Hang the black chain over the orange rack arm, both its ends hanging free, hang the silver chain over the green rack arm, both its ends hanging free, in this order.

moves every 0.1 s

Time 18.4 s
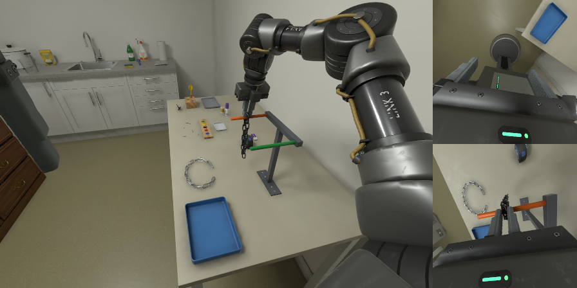C535 R531582414495598521597500523012e566512346 L451527273500600500587500549110e417466214 E470535

hold
hold
hold
hold
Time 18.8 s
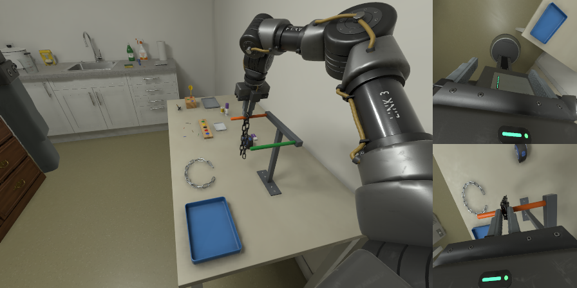C535 R531582414495598521597500523012e566512346 L451527273500600500587500549110e417466214 E470535

hold
hold
hold
hold
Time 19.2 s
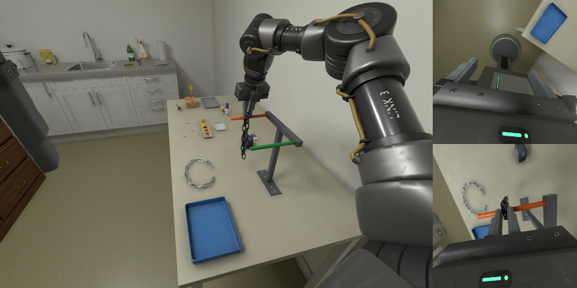C535 R531582414495598521597500523012e566512346 L451527273500600500587500549110e417466214 E470535

hold
hold
hold
hold
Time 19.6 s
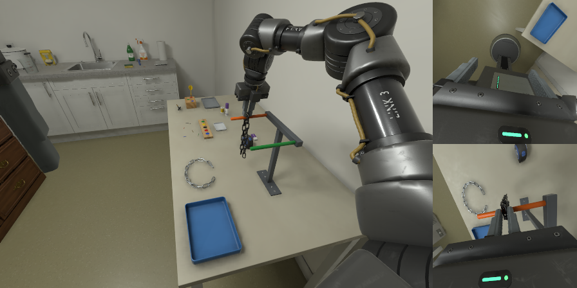C535 R531582414495598521597500523012e566512346 L451527273500600500587500549110e417466214 E470535

hold
hold
hold
hold
